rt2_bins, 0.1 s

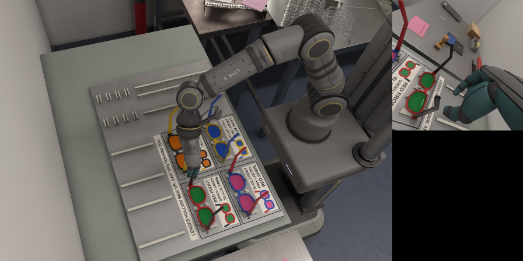R 494 66 161, 0 0 -100, 29 96 0, 13, tips 12 21 104, 13 58 106, 5 36 61. Base. Camera 715 460 1088, -25 -46 -85, -93 35 9

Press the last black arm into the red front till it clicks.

0 128 142 135 129 127 126 212 128 128 128 128 128 128 128 128 129 128 128 128
